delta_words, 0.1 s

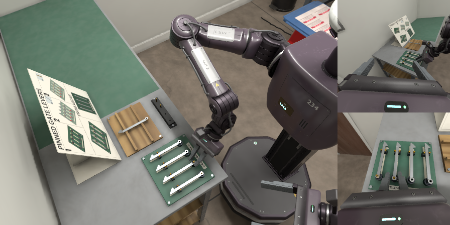R 35 902 362, -50 75 -43, -66 0 76, 22. L 182 643 140, -88 36 31, 42 27 87, 110. Base. Camera 951, -6 84 54, 100 7 0

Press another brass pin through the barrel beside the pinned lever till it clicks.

R right 0 tipaway 0 close 1 L right 0 tipaway 0
